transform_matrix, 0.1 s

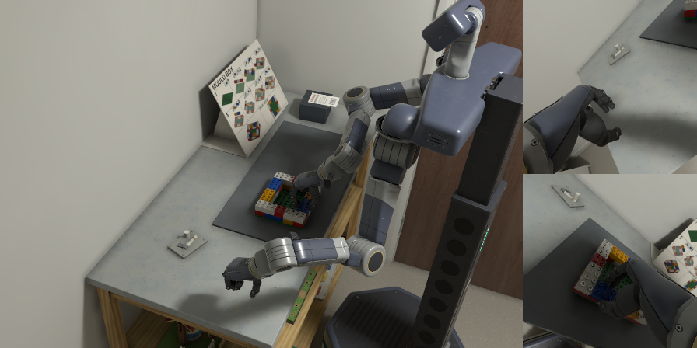R 343 196 59, -1 1 -100, 98 17 -1, 30, tips 14 22 125, 23 67 126, 6 68 125, -10 43 56, -22 41 51. L 287 601 78, -1 1 -100, -100 0 1, 39, tips 15 -19 124, 24 -73 125, 7 -73 125, -10 -40 66, -21 -39 59. Base. Camera -300 1441 1269, 43 -66 -62, -83 -56 3
right matrix: -0.175 0.985 -0.014 0.343 0.984 0.175 0.015 0.196 0.017 -0.011 -1.000 0.059; gripper: 0.030; thumb: 0.014 0.022 0.125; index: 0.023 0.067 0.126; middle: 0.006 0.068 0.125; ring: -0.010 0.043 0.056; little: -0.022 0.041 0.051
left matrix: 0.001 -1.000 -0.005 0.287 -1.000 -0.001 0.006 0.601 -0.006 0.005 -1.000 0.078; gripper: 0.039; thumb: 0.015 -0.019 0.124; index: 0.024 -0.073 0.125; middle: 0.007 -0.073 0.125; ring: -0.010 -0.040 0.066; little: -0.021 -0.039 0.059
base: 0.000 0.000 0.000

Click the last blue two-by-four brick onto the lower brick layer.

right matrix: -0.196 0.981 -0.002 0.341 0.981 0.196 0.010 0.195 0.010 0.000 -1.000 0.071; gripper: 0.037; thumb: 0.014 0.018 0.125; index: 0.023 0.072 0.126; middle: 0.006 0.073 0.125; ring: -0.010 0.043 0.057; little: -0.021 0.041 0.052
left matrix: 0.001 -1.000 -0.005 0.287 -1.000 -0.001 0.006 0.601 -0.006 0.005 -1.000 0.079; thumb: 0.015 -0.020 0.124; middle: 0.007 -0.074 0.125; little: -0.021 -0.040 0.059
